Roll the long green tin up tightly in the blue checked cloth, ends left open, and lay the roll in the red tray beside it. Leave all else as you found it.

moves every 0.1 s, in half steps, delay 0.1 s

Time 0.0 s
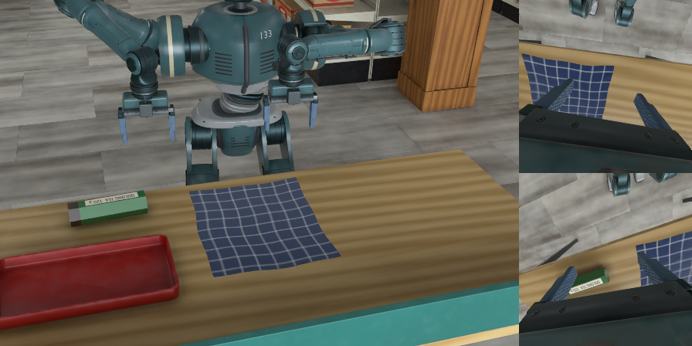C531 R431699621500600500599500514110e382621673 L523695631500600500599500514110e590644665

hold
B504498501
B514493504
B528487508
B540481511
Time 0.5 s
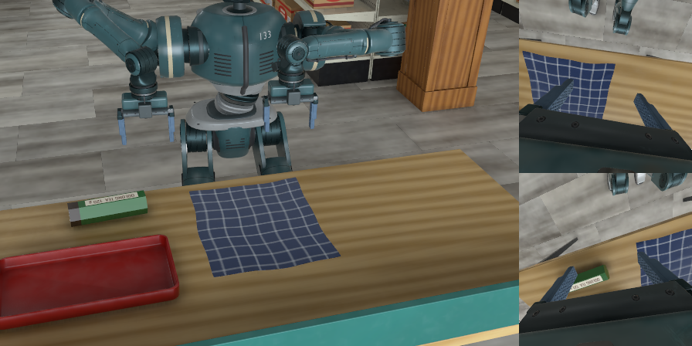C531 R431699617500600499599500515110e381621670 L523695628500600499599500515110e590644663

B548477513
B551476514
B549477514
B544480512
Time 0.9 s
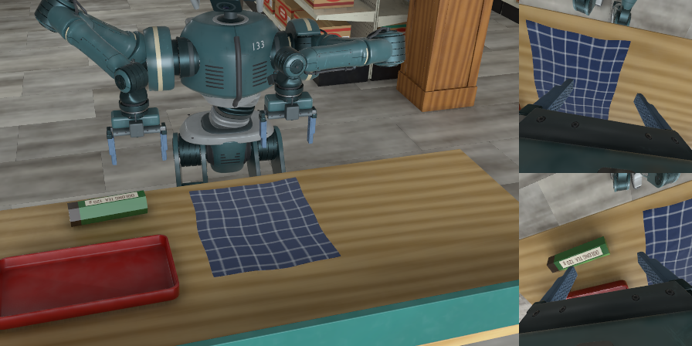C531 R428699592500600500598500519110e377621645 L520695606500600500598500519110e586644646

B534484509
B521490506
hold
hold
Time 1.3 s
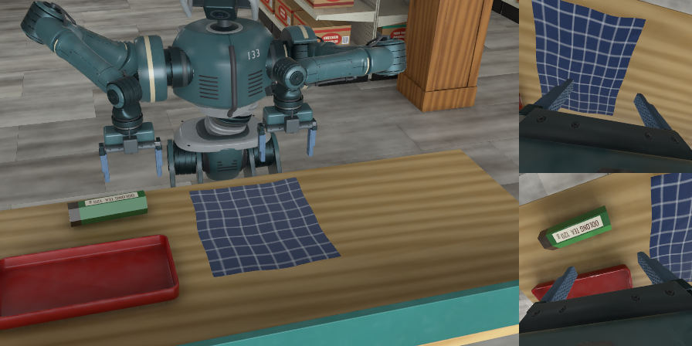C531 R428699576500600500598500522110e375621625 L519695593501600500598499522110e583644632

hold
hold
hold
hold
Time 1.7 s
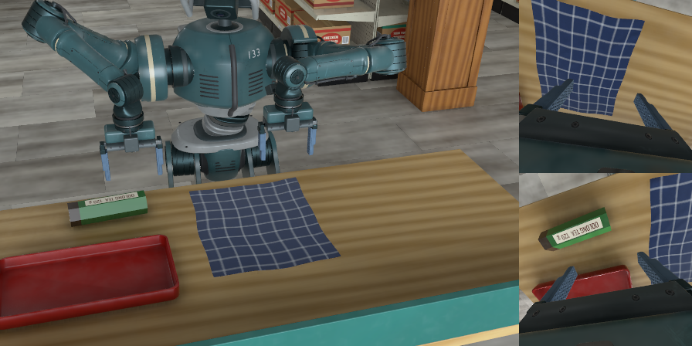C531 R428699577500600500598500522110e375621626 L519695594500600500598500522110e584644632

R500500502500502500485 L500500502500498500460
R496502502502508500500 L499506506500492502460
R490506503504518498500 L499514512502482504460
R483510508508534495500 L498524522505466508500
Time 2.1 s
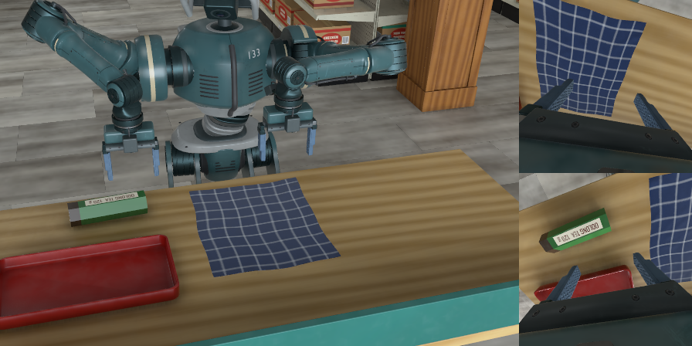C531 R428699577500600500598500519096e375621626 L519696594500600500597500524110e584644632

R477512512511550493500 L497534532507450511500
R473516515513558493500 L496540539509442513500
R471516515515560492500 L496542541509438513460
R471516515515562492500 L496542539509438513460e531514527
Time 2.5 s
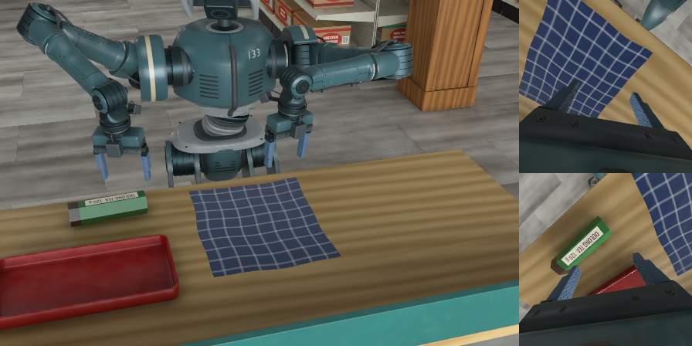C531 R422703580508599508598494479095e371624628 L518704602490599504579506561088e589648635

R471516515515562492500 L496542539507438513460e531516529
R471518513513562493500 L496542539507438513464e529520529
R471518513513562493500 L496542539509436513500
R473516513515562492500e475518531 L496542537509436513500
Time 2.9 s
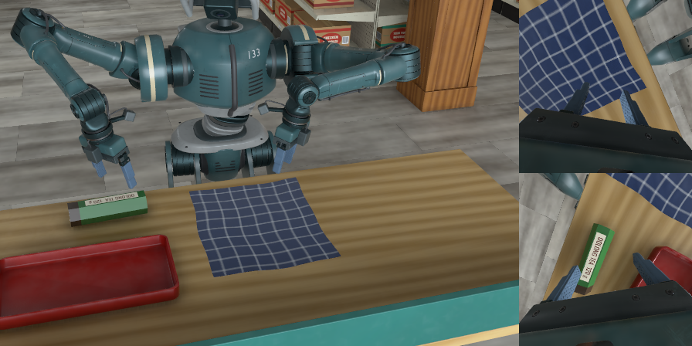C531 R416706583519597512576493435095e364629633 L517713611478598502542507591052e596652641

R473514511515560492500e479512530 L498542536507438513500
R475514509513554493500e483510530 L498540534507440513500
R481512508510544495500 L497536530507446511500
R488508505506528497500 L499528524507460509500
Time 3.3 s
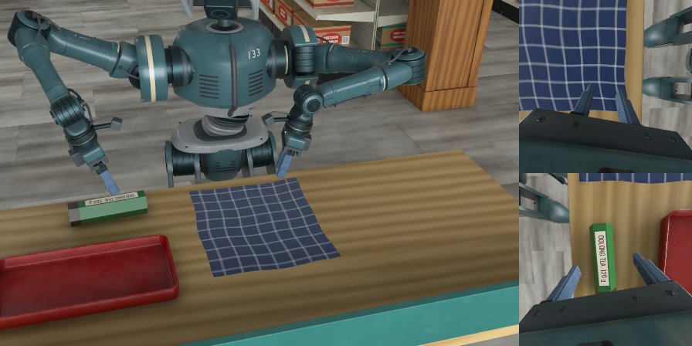C531 R410710585531594512541498409095e359632640 L516722619469595496496503600038e602657648

R494504503504514500500 L499516514505474506500
L501508506502488502500
R498500500 L500502502
L500500500500500500500
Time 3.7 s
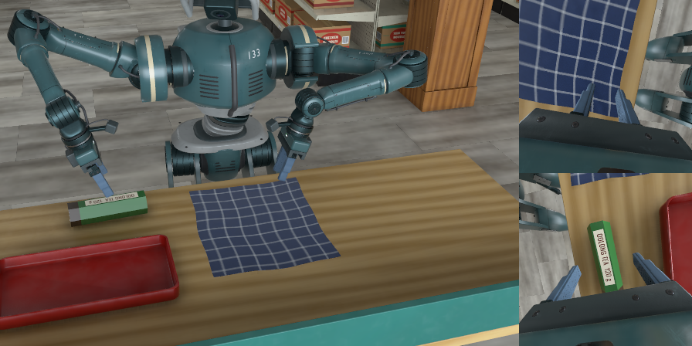C531 R409710586532594511531500405095e359632643 L516725622466594493479500598038e604660652

L500500500
R500502500500500500493
R500514502
R500532504
R501554506
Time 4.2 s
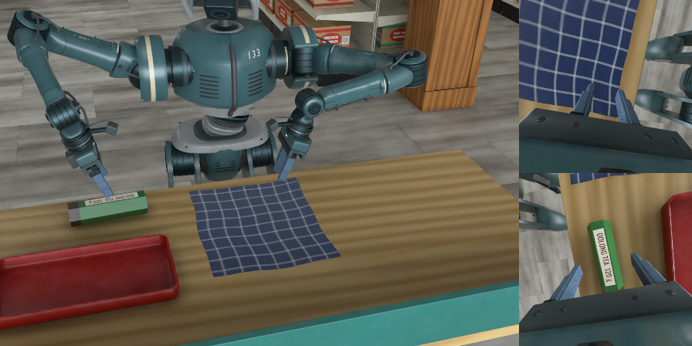C531 R409713586532594511531500405088e358633642 L516725622466594493479500598038e604660652

R501572506
R500578504
R500570502
R500550500
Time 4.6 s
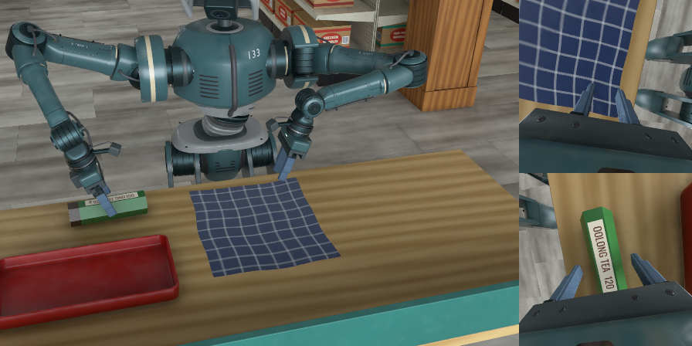C531 R409728588532594511532500405088e357639638 L516725622467594493479500598038e604660652

R500530500
R500514500
hold
hold
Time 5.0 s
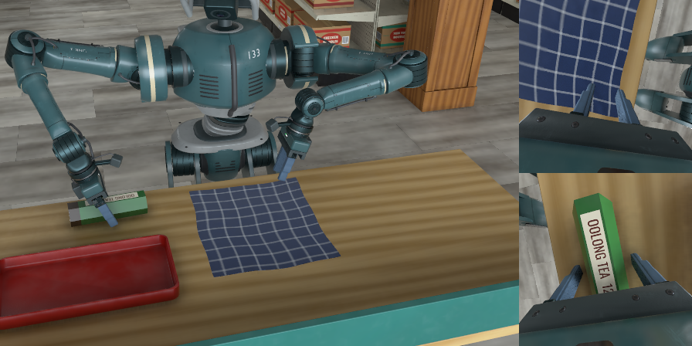C531 R409734588532594511532500405088e356643636 L516725622467594493479500598038e604660652

R500500500498500500460
R500500500500500500460
R500500500500500500460
R500502500500500500467
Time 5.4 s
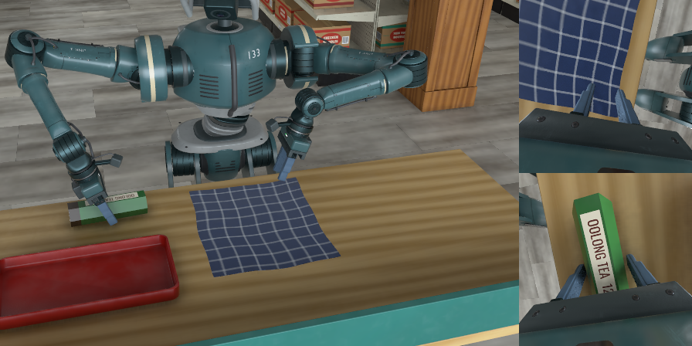C531 R409734588532594511532500405069e356643636 L516725622467594493479500598038e604660652

hold
R500500500
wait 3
Re485532512
Re476558521
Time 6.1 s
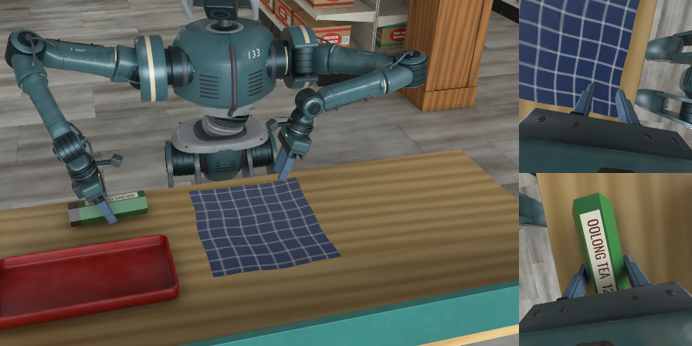C531 R409734587532594511531500405060e356644636 L516725622466594493479500598038e604660652

Re478564520
Re480564522
Re488562515
R500500500e491550513
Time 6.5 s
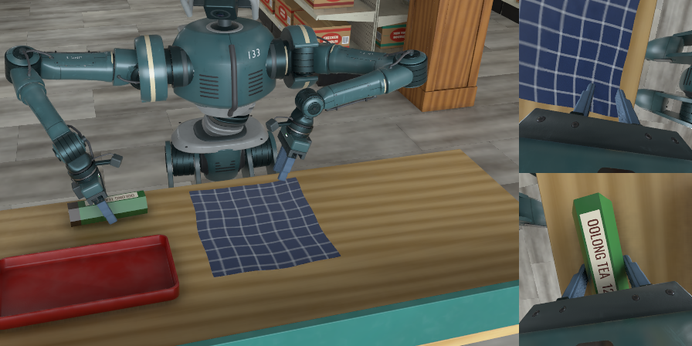C531 R409734587532594510531500405060e352657640 L516725622466594493479500598038e604660652

Re495534511
Re498522504
Re498510504
hold
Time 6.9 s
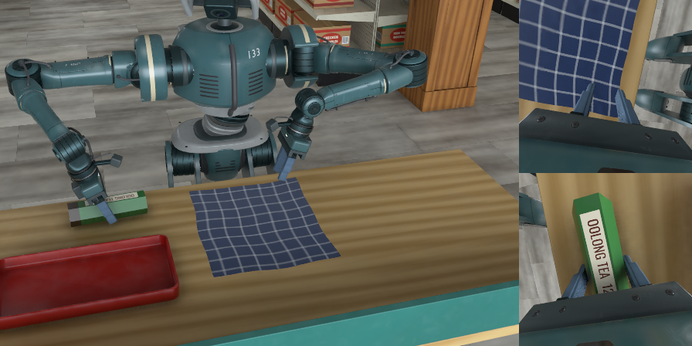C531 R409734587532594511531500405060e350665642 L516725622467594493479500598038e604660652

hold
Re498504500
hold
hold
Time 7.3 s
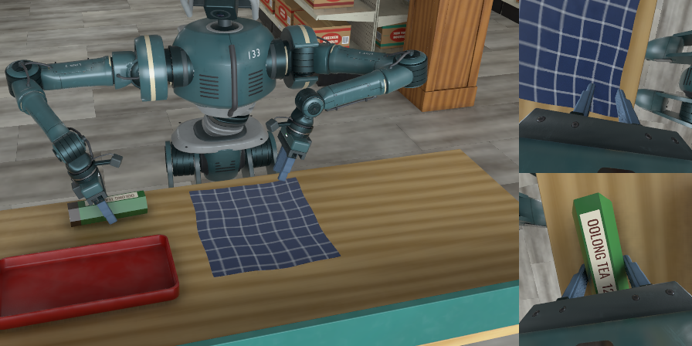C531 R409734588532594511531500405060e350666643 L516725622466594493479500598038e604660652

hold
hold
R500486500e498502504 Le500500498
R502468500e496496504
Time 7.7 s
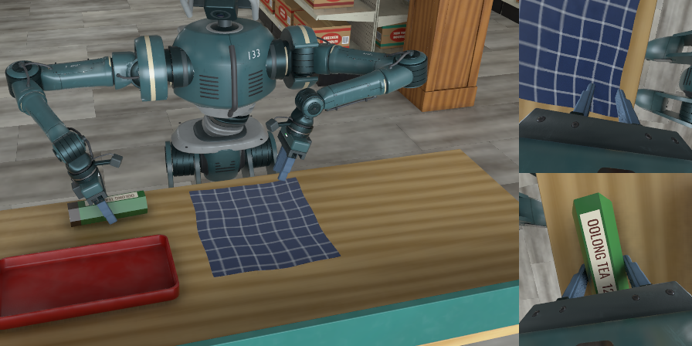C531 R409734588532594511531500405060e350666643 L516725622467594493479500598038e604660652

R510446499e498494502
R522438502
R550454501500502500500e505534475
R576474498e515548454
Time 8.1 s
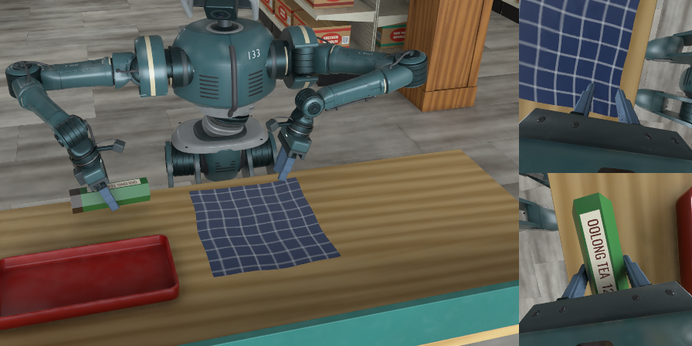C531 R413723587532594510531500405060e350666643 L516725622467594493479500598038e604660652

R594490498500502500500
R602494497500504500500
R602496497
R600498498498504498500
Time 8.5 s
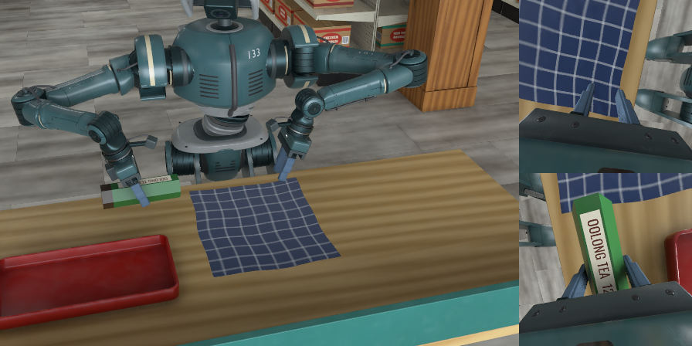C531 R433721587532594510529500404060e356679630 L516725622467594493479500598038e604660652

R600498500500504498500
R600498500500504498500
R602498497500504500500
R600498498500504500500
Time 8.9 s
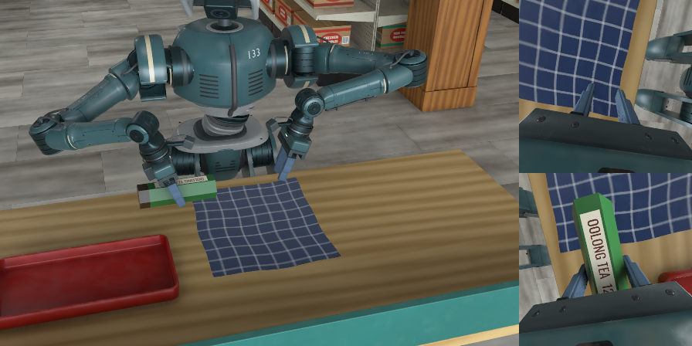C531 R456721587533594509526500403060e371691614 L516725622467594493479500598038e604660652

R602496499500504498500
R600496500500504498500
R602498499e590504452
R600498498500504500500e586496459
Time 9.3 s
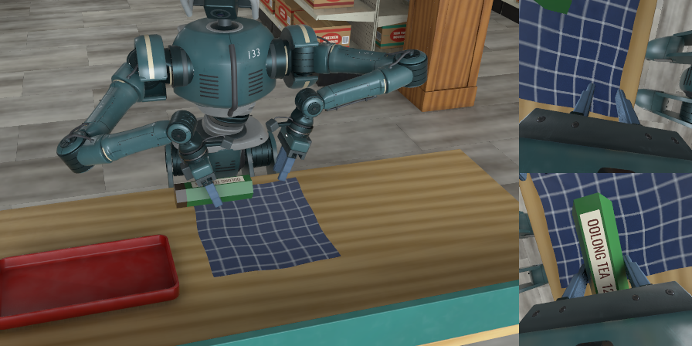C531 R479721587533594508523500403060e390696602 L516725622467594493479500598038e604660651

R596500498e585494467
R588506499498504498500
R566518499
R540530500
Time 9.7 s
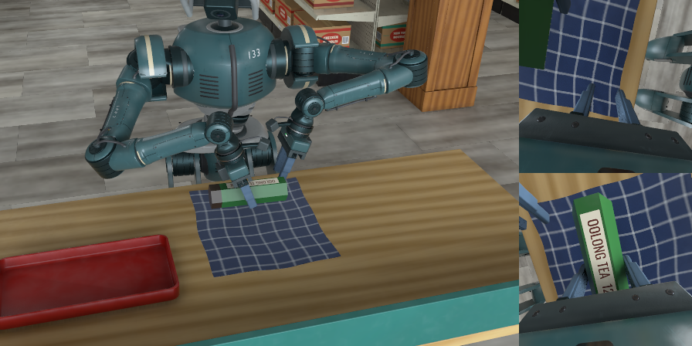C531 R499722586533594507521500402060e409696594 L516725622467594493479500598038e604660652

R516530500
R504522500
R500512500
hold
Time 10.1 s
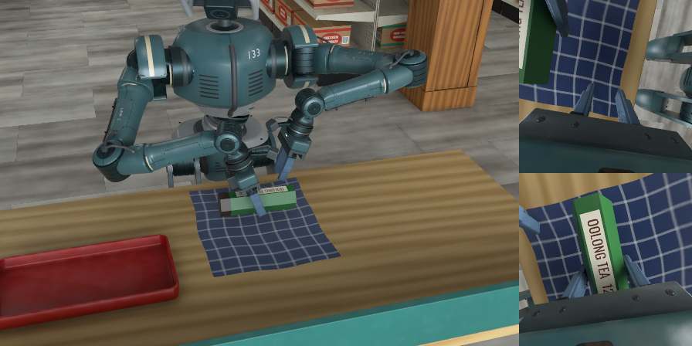C531 R503728586534594507521499402060e414698594 L516725622467594493479500598038e604660652

hold
hold
R500502500
R500508498
R498518498502502500500
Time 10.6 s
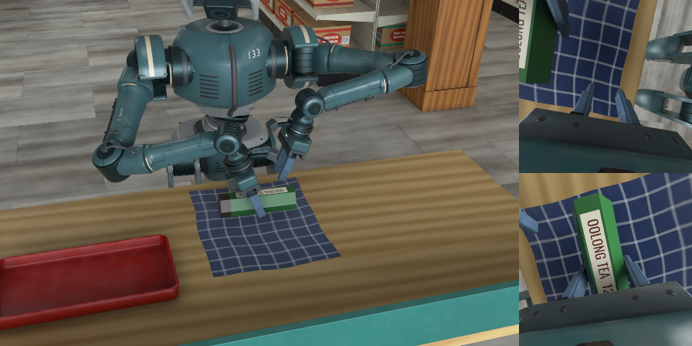C531 R503729586534594507521499402060e413699595 L516725622466594493479500598038e604660652

R498522500
R500518500
R500514498500500502522
hold
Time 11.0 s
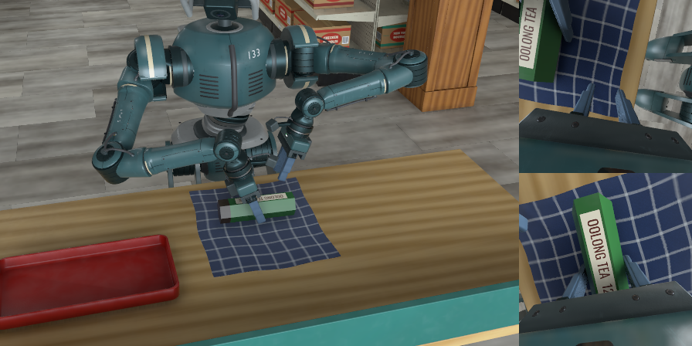C531 R503733586534594507520500402060e413701596 L516725622466594493479500598038e604660652

hold
R500500502
hold
hold
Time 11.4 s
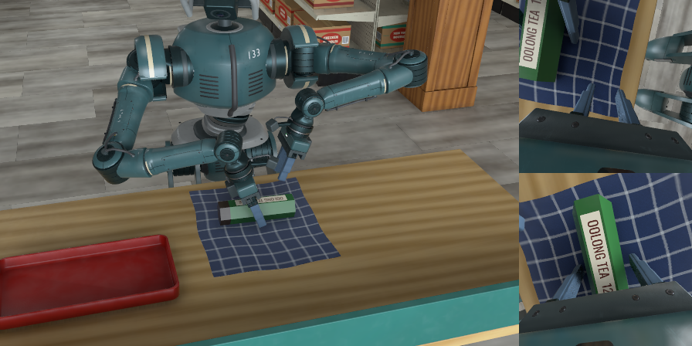C531 R503734586533594507520501402082e413701596 L516725622467594493479500598038e604660652

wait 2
R500486500
R500470500
R496450504
R489438511500500500460
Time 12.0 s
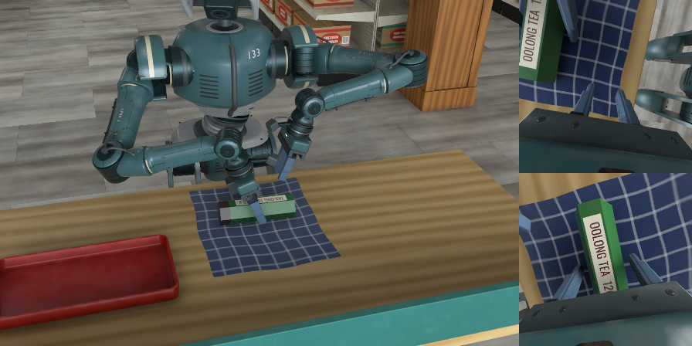C531 R503730586533594507520501402082e413699595 L516725622467594493479500598038e604660652

R471448527500500500460 L498502502
R452470545500500500460 L499502506
R440488559500500498468 L495504509
R435502567 L495504511
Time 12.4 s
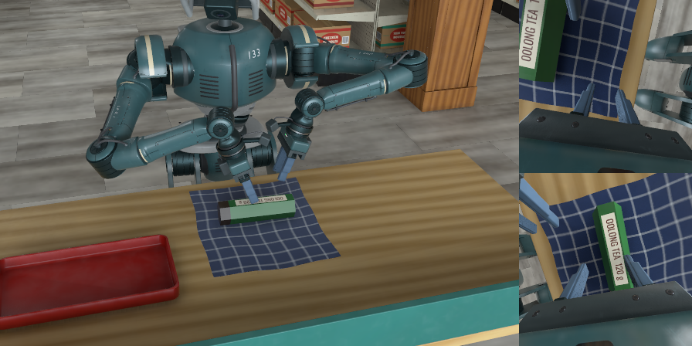C531 R497720592533594507520500402061e409696594 L516725622466594493479500598038e604660652

R435514569 L495504511
R437520569 L495506511
R443528568 L493506513
R450530562 L495504513
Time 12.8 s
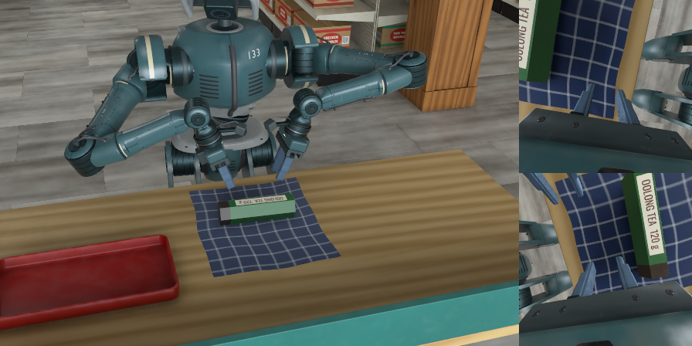C531 R482722607534594507520500402038e394698600 L515726624466594493479500598038e604661651

R463524546500498502500 L497504508
R477516529
R491508513
hold
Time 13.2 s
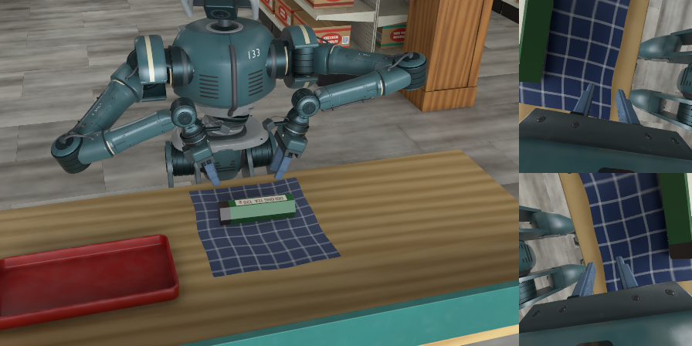C531 R474727617534594507520500402038e385700607 L514727626466594493479500598038e604661651

R500500500
hold
R500504500 L498504502
R500520500 L497520506
R500534500 L497536510
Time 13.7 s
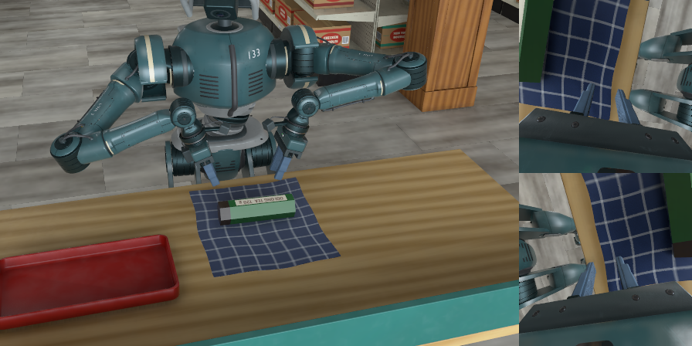C531 R474728618534594507521500402038e384700607 L514728626466594493479500598038e603661651

R500536498500502500500 L499538510
R500532500 L499532506
R500520500 L500520502
R498512500 L502512500500500498500
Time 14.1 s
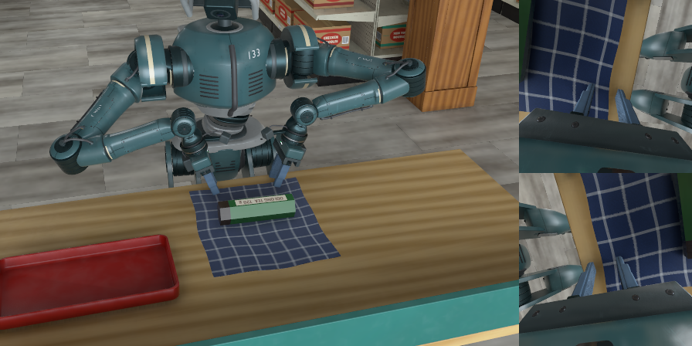C531 R474735618534594506520500402038e383703610 L513735628466594493480500598038e603666650

R500510500 L502510500
R500508500 L502508500
R500506500 L502506500
L500506500502500500500
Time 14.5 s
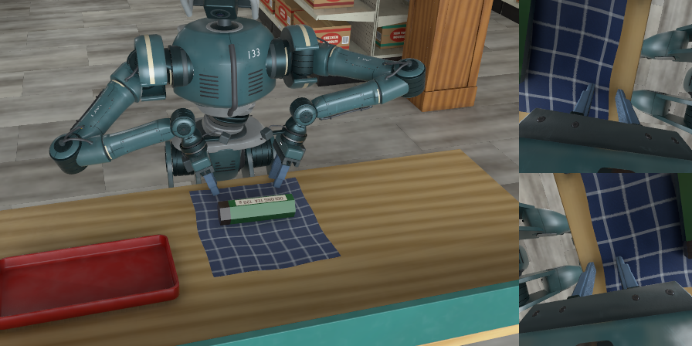C531 R474735618534594506520499402038e382703610 L513735628467594492480501598038e603666649

hold
hold
R500504500502500502462 L502506500502500500462
L502504500
hold
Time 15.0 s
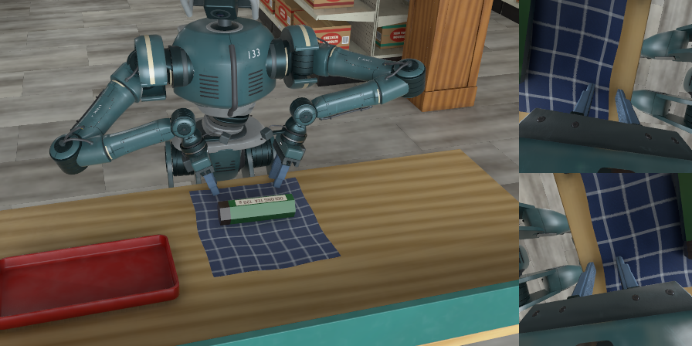C531 R474735618534594506520499402035e383703610 L513735628467594492480502598035e603666650

hold
hold
hold
hold
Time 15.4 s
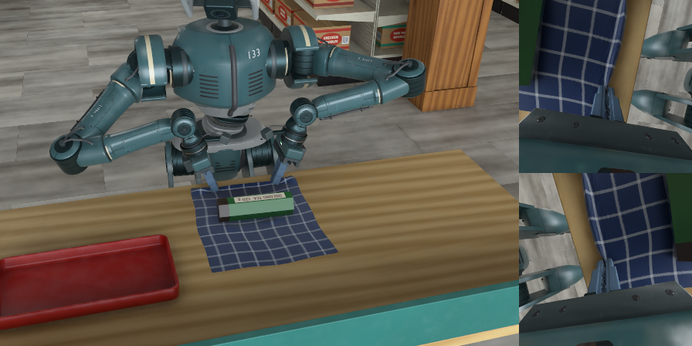C531 R474735618534594506520499402002e383703610 L513735628467594492480501598002e603666650

R498502502 L500504500
L500504500502500500500
R500502502502500500500
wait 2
R502492496 L502492496
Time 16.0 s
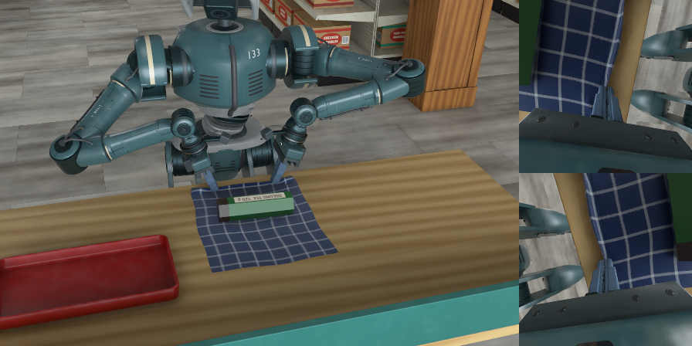C531 R474735618534594506520500402002e383703610 L513735628467594493480501598002e603666649

R501478492 L503480488
R504454481 L505458475
R507438471 L508440465
R510436457 L511436453502500502500
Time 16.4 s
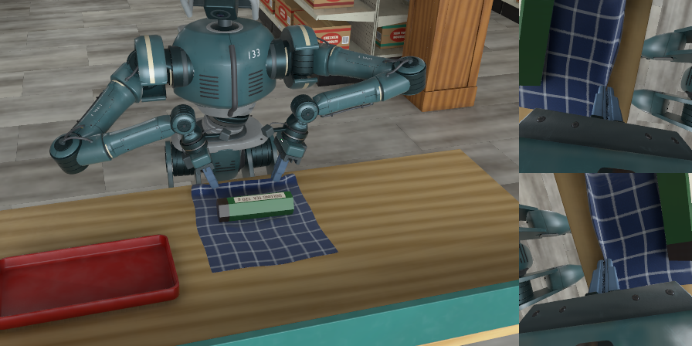C531 R474729616534594507520500402002e384700608 L514730626467594493480500598002e603663650

R511442447 L510440445
R512450438 L512448438
R515462432 L513458434e489476487
R516482426 L515476428
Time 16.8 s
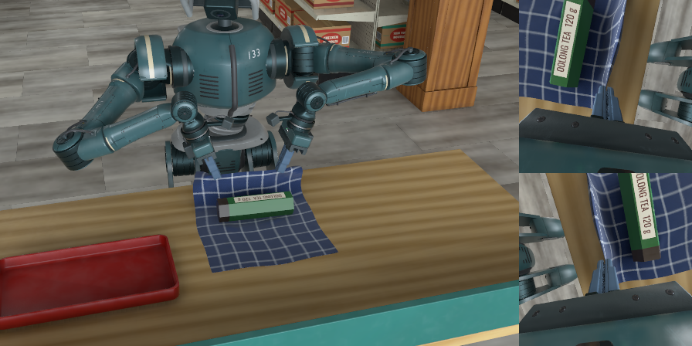C531 R476716605534594507520500402002e389694601 L516717614466594494480499598002e603658650

R516498422500500500500 L516496424
R516512422 L518512422
R516524426 L516522424
R513536432 L515534430
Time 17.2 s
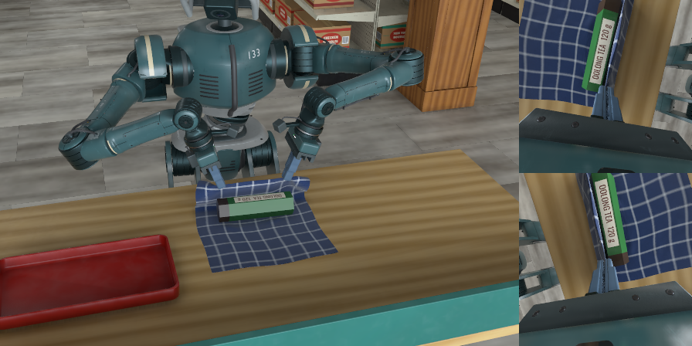C531 R480715588533594508520501402002e394692598 L520715597466594494480499598002e599657645

R512542444 L512542442
R508536461 L510536459
R506522477500500500512 L505524473498500500512
R501510490 L503512488
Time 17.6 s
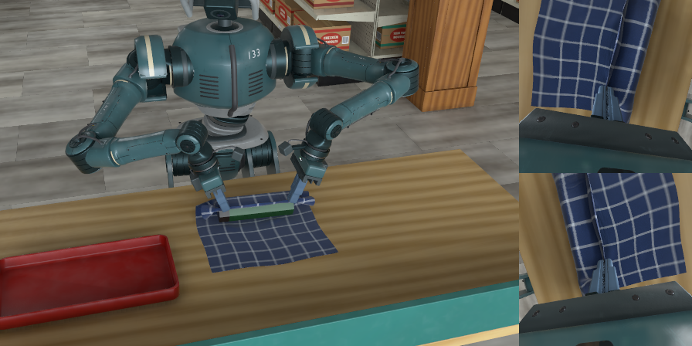C531 R483723576533594508520501402002e397694597 L523723584466594494480499598002e595662639

hold
hold
R500498498 L500498500
R503490490 L503490490
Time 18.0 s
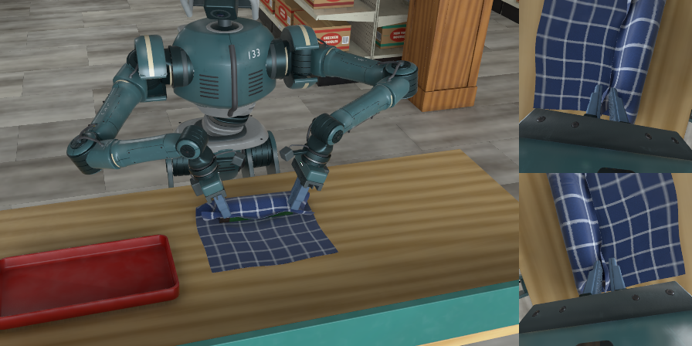C531 R483724574533594508520501402014e398695597 L523724583466594493480500598014e595663639

R507484475500500500524 L505484473500500500524
R511484449 L509484449
R516490424 L514490426e466496465
R521504409 L519502410e455506456
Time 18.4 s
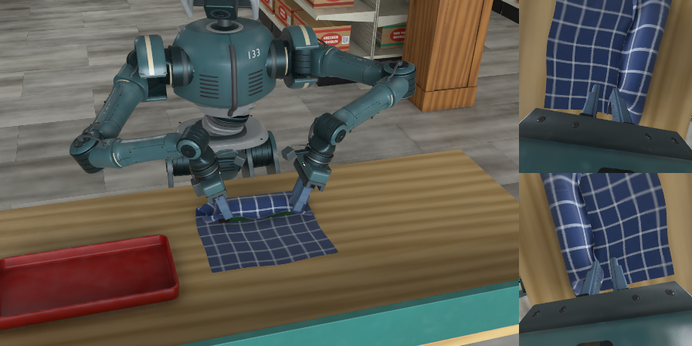C531 R484721568533594508520501402023e401692595 L524721576466594493480500598026e593662636

R522516403 L522516401e447516453
R520522401 L520522403
R519520408 L519520410
R515516432 L513516434500498500500
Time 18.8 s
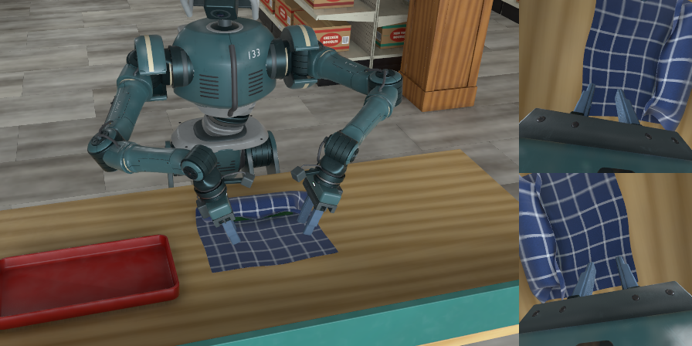C531 R488724547533594508520502402038e414688590 L529724555466594494480500598038e581665626

R510510457 L508510457
R504504479 L504506479
hold
hold
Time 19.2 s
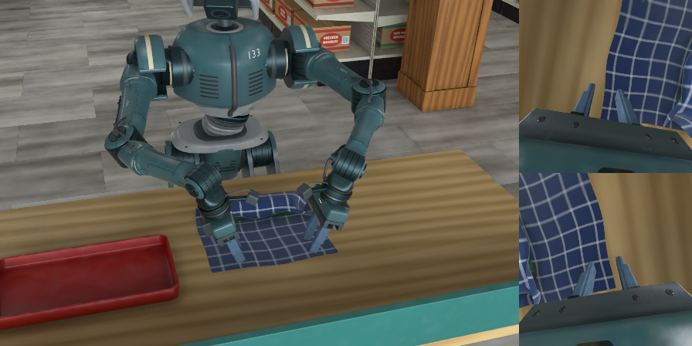C531 R490726537533594508520501402038e424685589 L531726545466594494480499598038e571668620

hold
R500504500 L502504502
R502522502498500498500 L503522506
R502542504 L503540512498500500500
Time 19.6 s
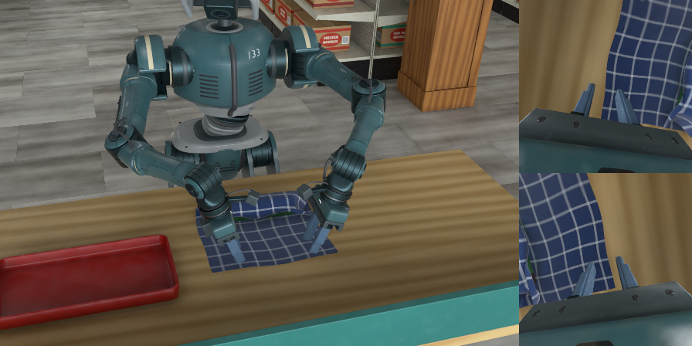C531 R490726537533594508520501402038e424685589 L531726545467594493480500598038e572668620

R502546504 L501544510
R502536502 L501536506
R500522500 L500524502
R500514500 L500514500
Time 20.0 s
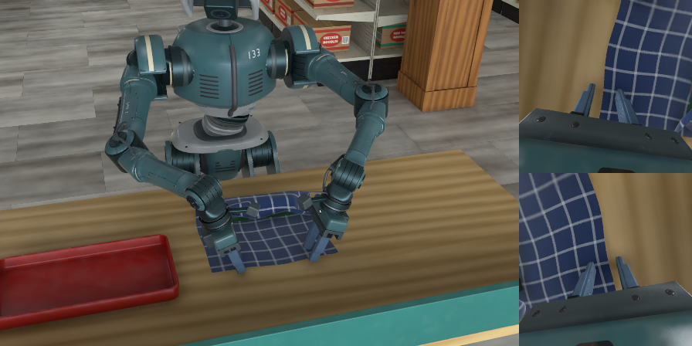C531 R491735537534594507520500402038e423689590 L531735547466594493480500598038e574672622

L500512500
R500512500
hold
hold
R500510500
L500510500
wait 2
R500510500500500500462 L500510500500502498462
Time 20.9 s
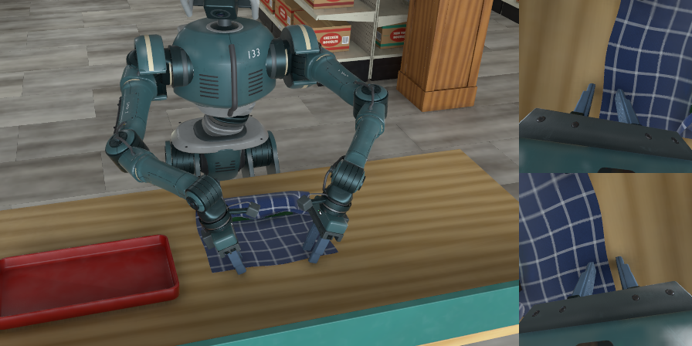C531 R491735537534594507520500402038e423689590 L531735547466594492480500598038e574672621

hold
R500508500 L500508500
hold
hold
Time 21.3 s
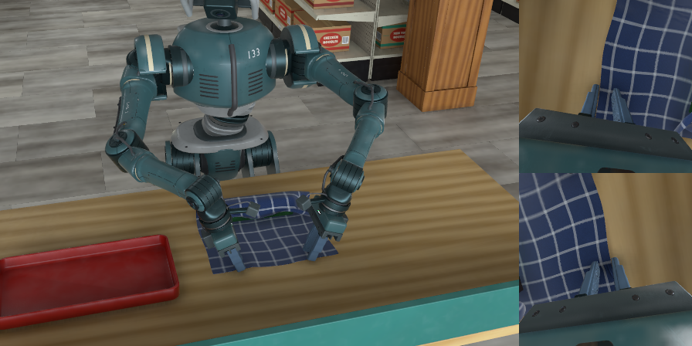C531 R491735538534594507520500402019e423689590 L531735547467594493480500598019e573672621

hold
L502506498
R498508498500500502500
hold
hold
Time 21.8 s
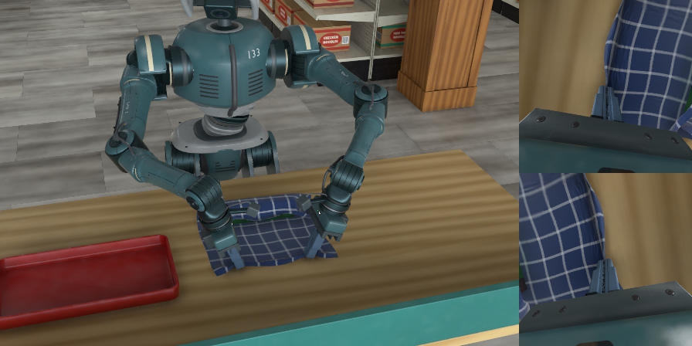C531 R491735538534594507520500402002e423689590 L531735547467594493480501598002e573672621

R497496506 L500496504
R495482515 L499482512
R493458529 L495454527502498500500
R490440543 L492436539
